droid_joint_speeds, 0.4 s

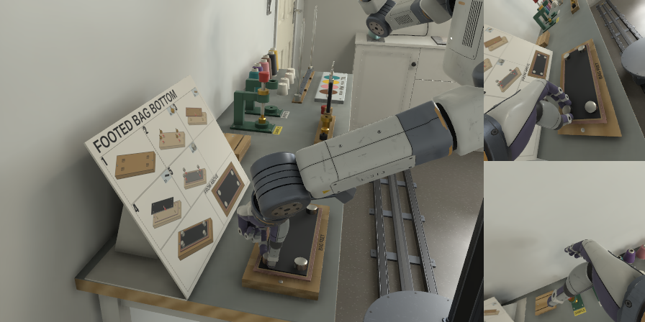R joints 39 64 3 116 -113 84 -91, 544 -362 459, 49 66 -57, 75 -65 -11, 96, tips 15 -12 123, 21 106 124, 4 106 125, -13 107 122, -28 104 102. L joints 73 57 -98 56 136 -65 -98, 557 422 42, 0 0 -100, -19 98 0, 15, tips 15 -30 125, 24 -60 126, 7 -61 126, -10 -40 66, -21 -39 60. Torso joints 780. Base. Camera 576 1036 515, 5 -90 -43, -100 -6 2

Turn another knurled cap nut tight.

[-0.01, 0.00, 0.01, 0.00, 0.00, 0.00, 0.00, 0.00, 0.000, 0.000, 0.000, 0.000, 0.000, 0.000, 0.000, 0.000, 0.000, 0.000, 0.000, 0.000, 0.000, 0.000, 0.000, -0.01, -0.11, 0.03, -0.18, -0.03, -0.23, -0.24, 1.00, 0.005, -0.041, -0.020, -0.002, 0.019, -0.007, -0.002, 0.023, -0.010, 0.000, 0.000, -0.011, 0.002, -0.003, -0.011, 0.000, 0.000, 0.000, 0.000]
